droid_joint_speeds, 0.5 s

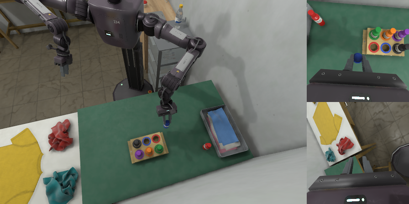R joints 140 59 -132 140 -71 -13 -111, 433 -243 207, 49 -9 -87, -87 -11 -48, 28. L joints 77 76 -78 98 -72 -24 -44, 538 464 134, 39 23 -89, 49 -87 -1, 24. Torso joints 786. Base. Camera 875 441 996, -45 -10 -89, -27 96 3

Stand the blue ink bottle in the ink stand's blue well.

[0.01, 0.00, 0.00, 0.00, -0.01, 0.01, 0.00, 0.74, 0.20, -0.56, -0.17, -0.51, 0.08, 0.09, -0.34, 0.81, -0.002, 0.000, 0.000, 0.000]
